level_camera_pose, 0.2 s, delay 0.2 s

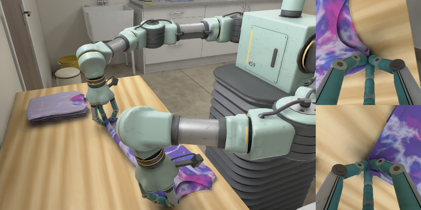R -189 485 757, 8 99 6, 53 1 -85, 3, tips 0 -8 146, 9 4 145, -9 5 145. L 19 487 412, 23 96 14, 53 0 -85, 2, tips 0 9 146, 8 -7 146, -8 -1 144. Base. Camera 509, 0 49 87, 100 0 0
R453621439508599506553501415003t500500500i500500500m500500500 L505622353523596514553500415002t500500500i500500500m500500500 B500500500

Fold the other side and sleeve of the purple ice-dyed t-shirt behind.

R452619439508599506553501415069t500467501i527517502m473516502 L505620352522596514553500415069t500534501i528486501m472480502
